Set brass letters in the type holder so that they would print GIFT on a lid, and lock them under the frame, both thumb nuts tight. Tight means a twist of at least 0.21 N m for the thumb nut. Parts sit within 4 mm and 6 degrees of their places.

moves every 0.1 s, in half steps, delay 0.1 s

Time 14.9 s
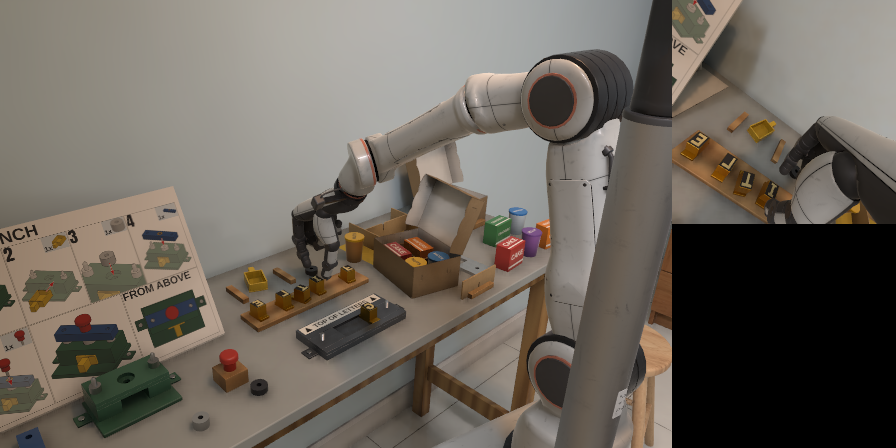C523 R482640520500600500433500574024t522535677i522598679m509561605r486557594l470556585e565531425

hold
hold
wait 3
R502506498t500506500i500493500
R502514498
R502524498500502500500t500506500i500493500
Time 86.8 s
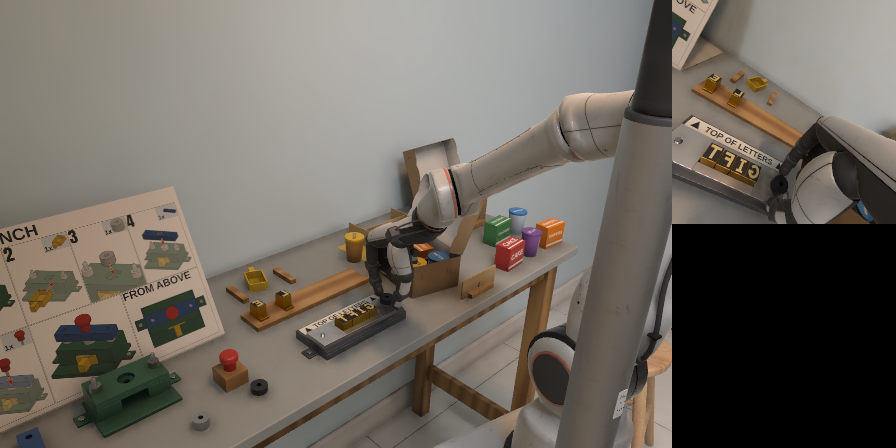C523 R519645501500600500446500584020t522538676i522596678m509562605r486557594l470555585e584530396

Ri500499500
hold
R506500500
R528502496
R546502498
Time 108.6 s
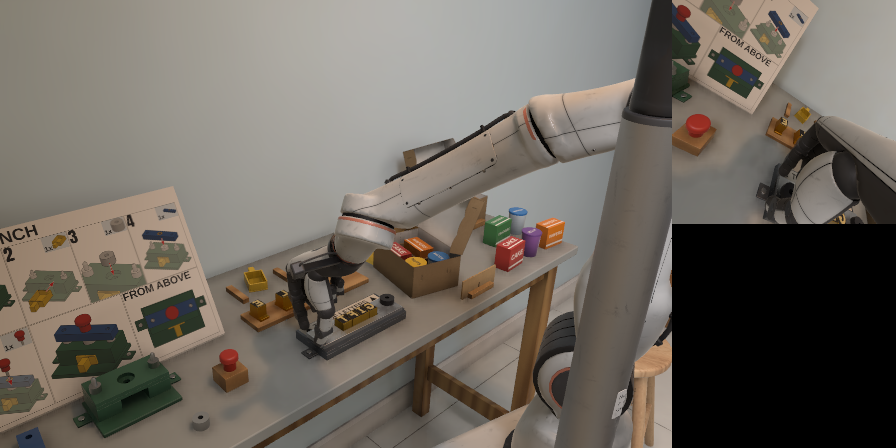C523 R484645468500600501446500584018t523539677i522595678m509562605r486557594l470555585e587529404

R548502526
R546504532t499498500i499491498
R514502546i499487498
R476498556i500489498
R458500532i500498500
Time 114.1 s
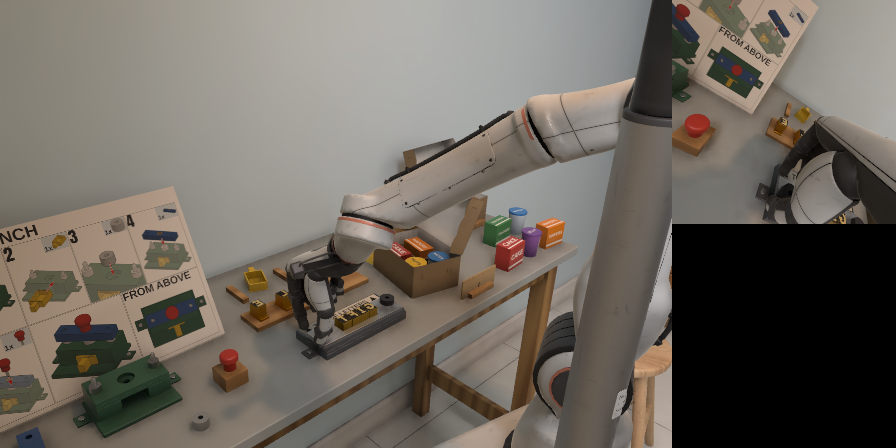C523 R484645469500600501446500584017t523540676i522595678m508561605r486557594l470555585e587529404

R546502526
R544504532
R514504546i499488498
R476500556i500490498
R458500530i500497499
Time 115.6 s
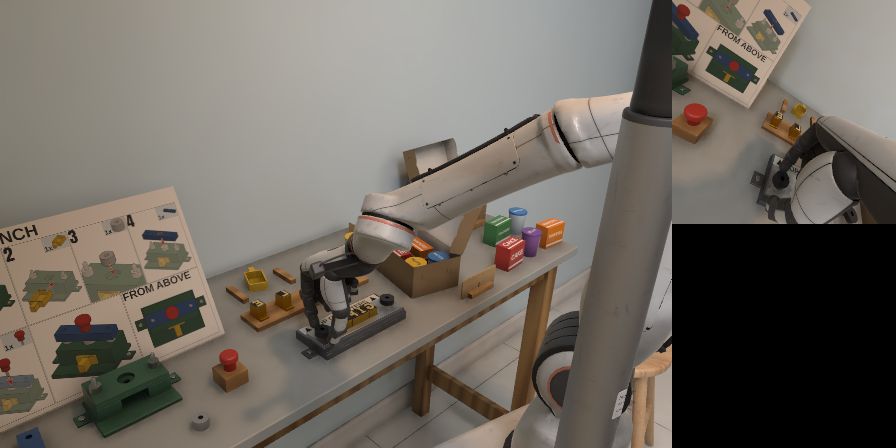C523 R490645470499600501445499584022t522539676i523603679m507562605r486557594l470555585e592530401

R476502556i499491499
R456500532i500497500
R456498494
R456496474i500501500m499501501
R460498468t508506500
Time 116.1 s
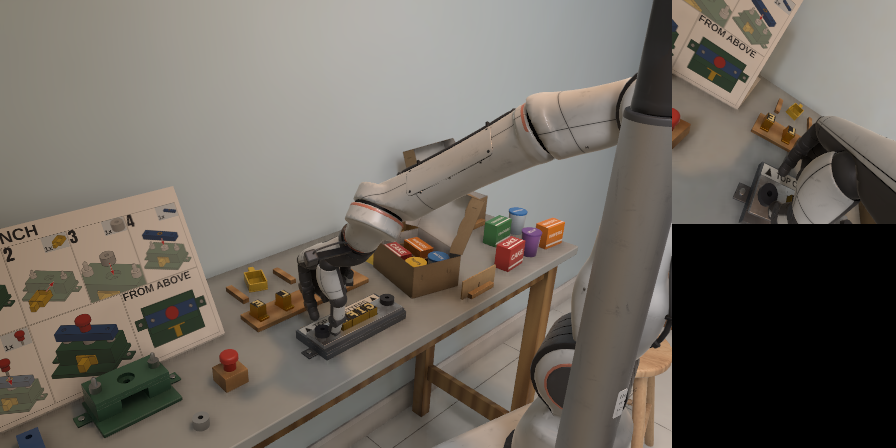C523 R486645478501600499446501584024t514533676i523594678m507561605r486557594l470555585e583529405

R490498454t510511500i500501500
R528500444t506510499m499500500
R546498468t501502500i501499500
R546498506t498498500m499500500
R544500526i501499500m499500500
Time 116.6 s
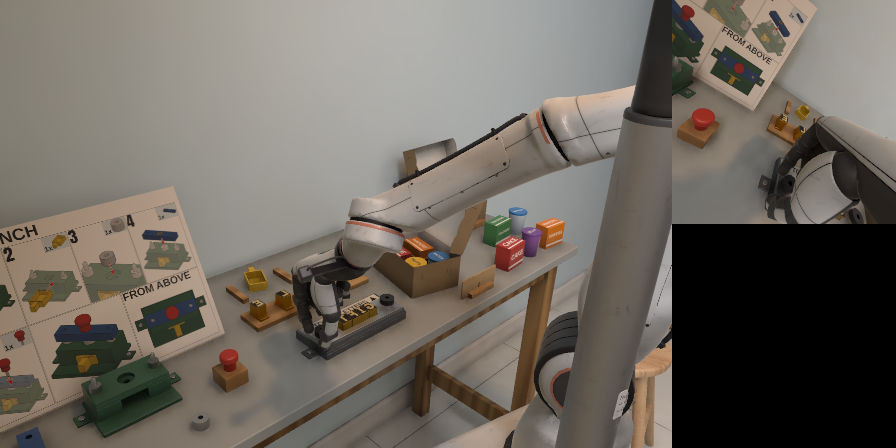C523 R486645467500600501446499584017t524541676i524596678m506562605r486557594l470555585e590529403

R544504532i498494499
R514506546i498490498
R478504556i498490498
R458500532i500496499
R456498494i502499500m499501501
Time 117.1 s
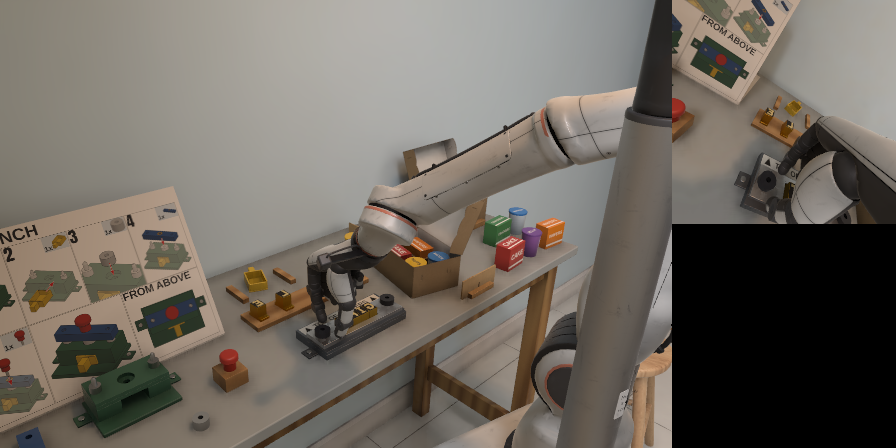C523 R490645478499600500446500584019t522538677i524596678m506561604r486557594l470555585e586529402

R456494474
R460496468t508507499m499501501
R488498452t513510499
R524500444t511511499
R544498470t502502500
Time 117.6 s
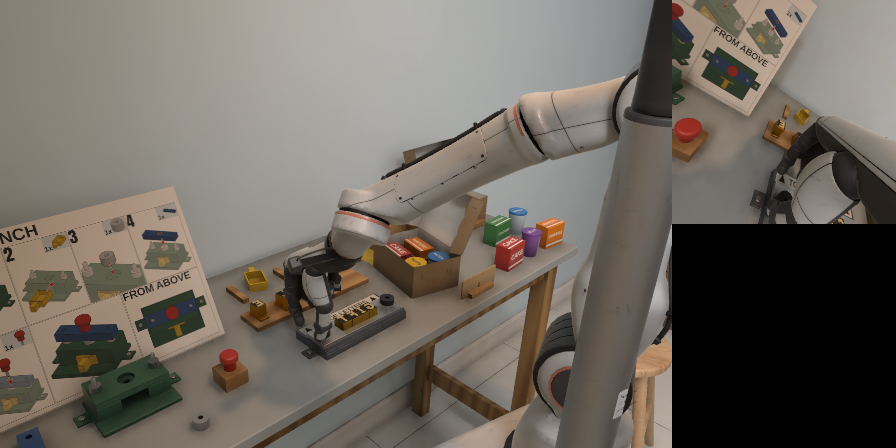C523 R482645472501600500446500584020t522537676i527596678m505561605r486557594l470555585e583529406

R542498508t498499501
R518500530t496497501m499501501
R498502536498502498500
R496506524i498501501
hold
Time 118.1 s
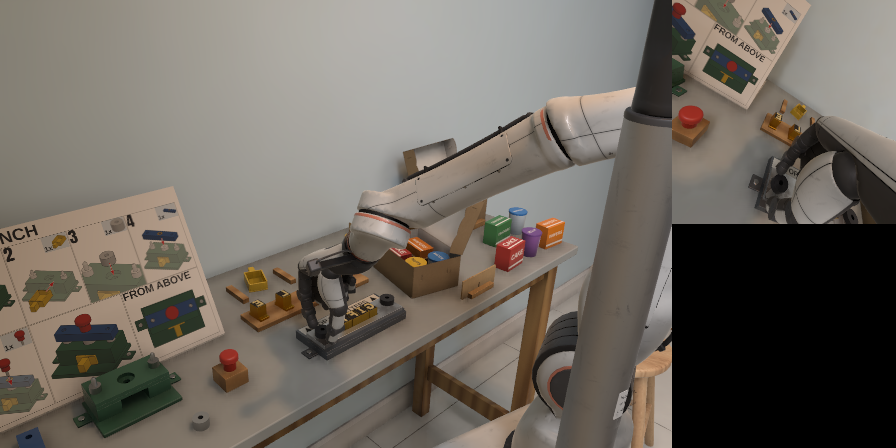C523 R487645472500600500446500584019t522538677i527595678m504562605r486557594l470555585e588529403

Ri500499500
R500498500
Rt500504500i499498499
R502502502t500506499i499497499
R504504502t500506500
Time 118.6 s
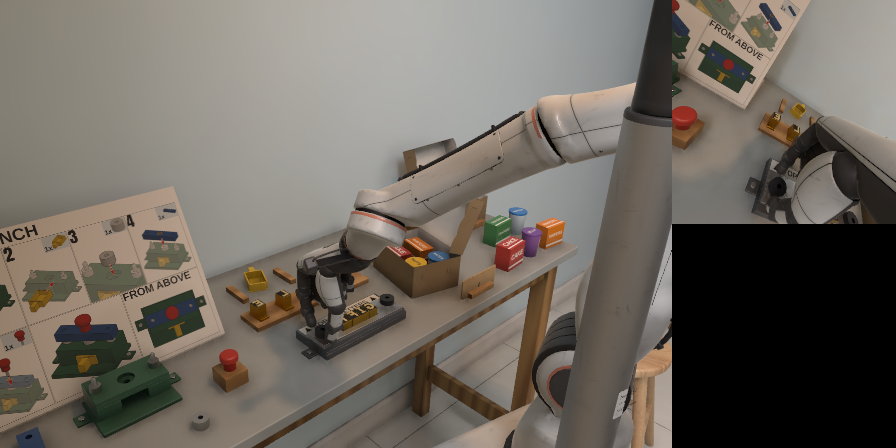C523 R487645473500600500446500584019t521538677i528596678m504562605r486557594l470555585e587529403

Rt500505500i500499500m499500500
Rt500499500
hold
Rt500504499i500501500
Rt501514497i501493498m499500498r500500497l500501498
Rt502524493i503482494m499499495r500500496l501500496
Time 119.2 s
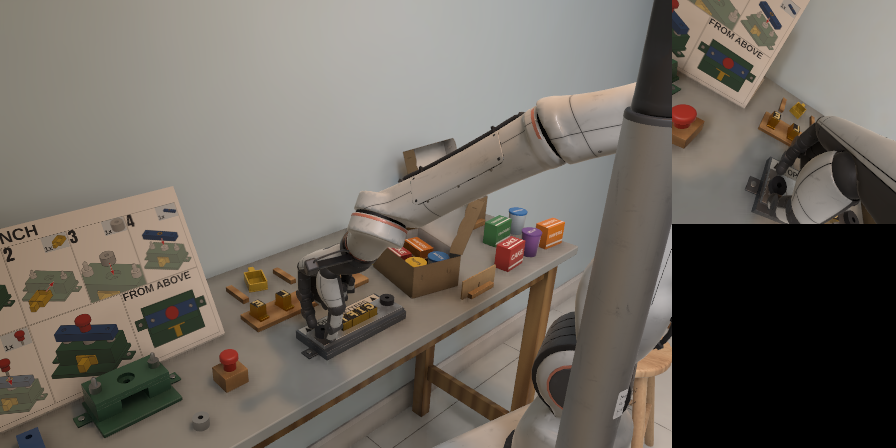C523 R487646473500600500446500584014t521543677i528595678m503561605r486557594l470555585e587529403

Rt503530490i504476492r500500496l501501496
Ri501480493m501499495r500500496l501501496
Rt503528490i497482493m502500495r500500496l501501496
Ri493483494m503500495r500500496
Rt505528490m503500496r500501496l500500497
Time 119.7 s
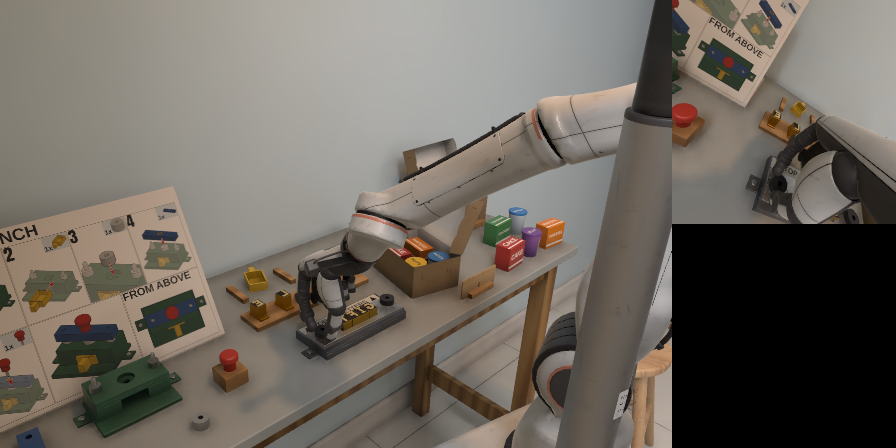C523 R488646473500600500446500584005t520547676i534587676m504560597r486557587l471557578e587529403

Rt506528490i495482493m502500496r499501496l500500497
Rt507528490m502501496r499501496l500501497
Ri497481493r499501497l500501497
Rt508528490m501502498r500501497l500501498
Rm501502498r500502498l500501498
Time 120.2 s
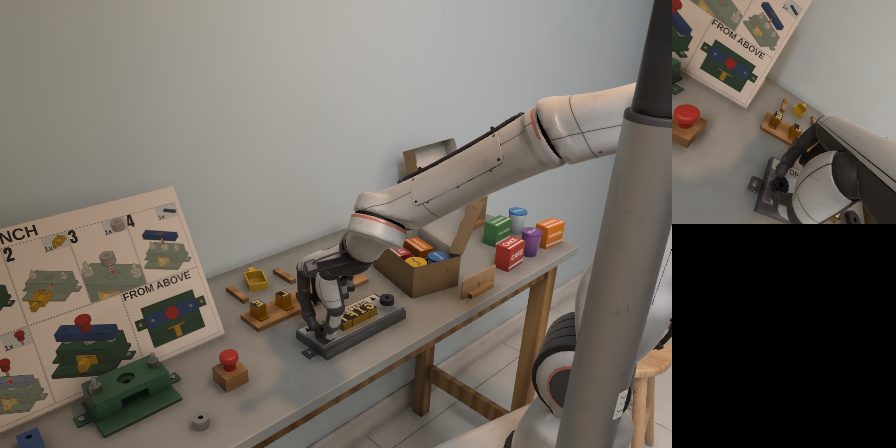C523 R487646473500600500446500584007t519547676i527589676m508561591r486558582l470558573e587529403

R502498506500506500500i499481493l500501499
R502498506500512500500i500481493
R502498504502514500500i499481494m501501499r499502499
R502498504502514500500
R504498506500514500500
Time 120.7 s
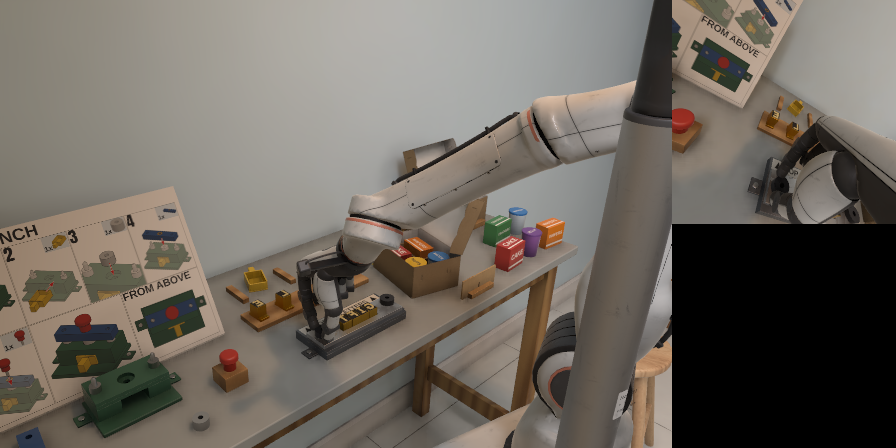C523 R487646472500600500452500588008t519547676i525589677m509564589r486560580l469559572e586529404

R504498506500514500500
R504498506500514500500
R504498506500516500500
R504498506502518500500
R506498506502518500500
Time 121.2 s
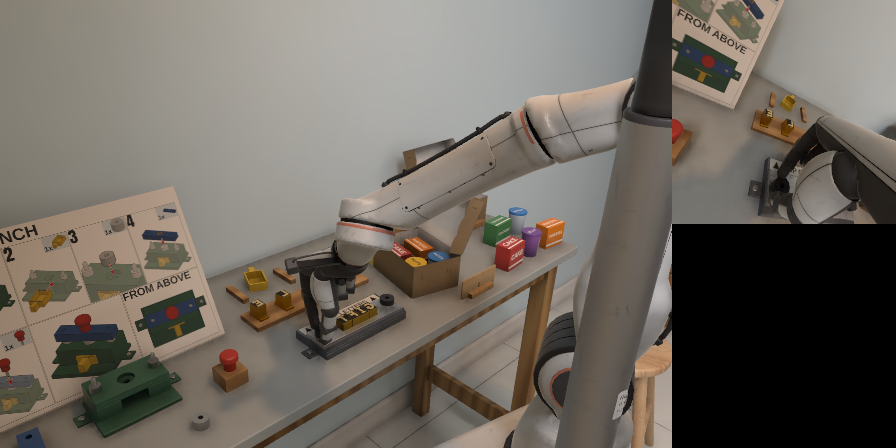C523 R486646472499600500463500593008t519547676i524589677m510564589r485561579l469559572e584529405

R506498506500518500500
R506498506500520498500t505527490
R508498506500520498500
R508500506500520500500
R508500506500520500500
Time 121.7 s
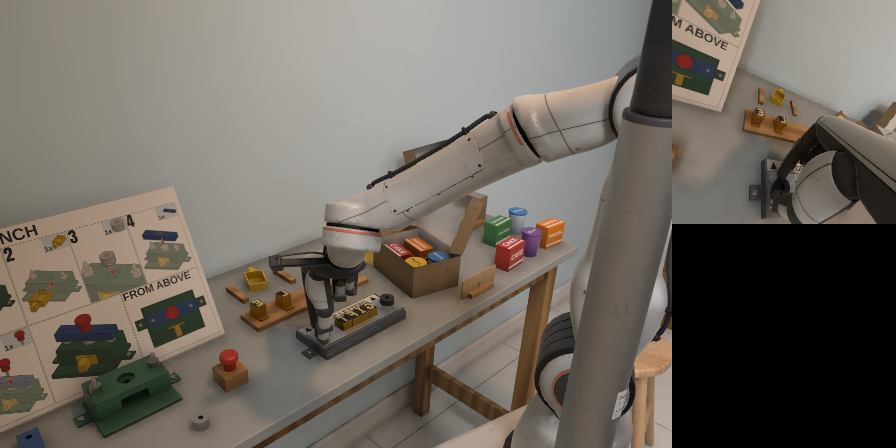C523 R486646473499600500478500597007t519548676i524588676m510564589r485561579l469559572e581528407

R510498504500520498500
R510498504502522498500
R510500504502522498500
R510500504500522498500
R512500504500522498500
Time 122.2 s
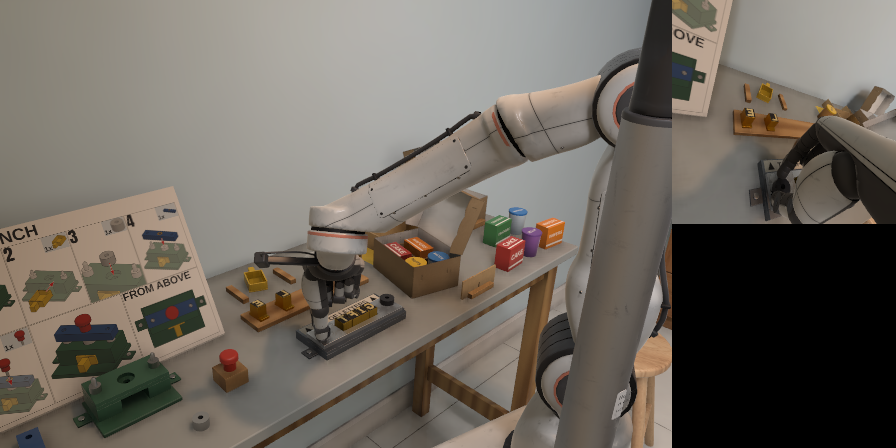C523 R486646473499600500494500600007t518548676i524588676m510564589r485561579l469559572e577528409

R512500504500522498500
R512500504500522498500
R512500504500522498500
R514500502500522498500
R514500502500522498500
